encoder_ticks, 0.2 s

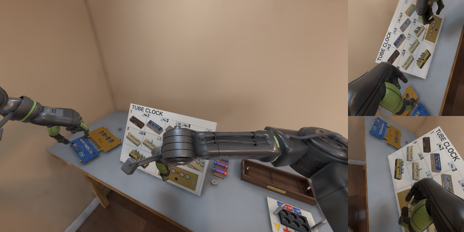R joints 95 7 -86 112 65 -81 70, 363 120 946, -4 -4 -100, 79 60 -6, 6, tips 17 32 106, 18 62 107, 6 44 74, -10 40 66, -22 39 59. L joints 92 99 -64 114 107 -76 -33, 364 428 1042, 18 19 -97, -69 72 1, 25, tips 15 -19 124, 15 -75 125, 6 -43 74, -10 -40 66, -21 -39 59. Torso joints 345. Base. Camera 109 22 1337, 84 18 -52, 21 -98 0
3129,2125,1071,3321,2787,1131,2844,6,17,32,106,18,62,107,6,44,74,-10,40,66,-22,39,59,3090,3173,1314,3346,3268,1181,1672,25,15,-19,124,15,-75,125,6,-43,74,-10,-40,66,-21,-39,59,345,0,0,2048

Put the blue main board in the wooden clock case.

3130,2119,1071,3316,2787,1130,2844,6,17,32,106,18,62,107,6,44,74,-10,40,66,-21,39,59,3089,3175,1312,3342,3271,1183,1665,25,15,-18,124,15,-75,125,6,-43,75,-9,-40,66,-21,-39,60,345,2,7,2054
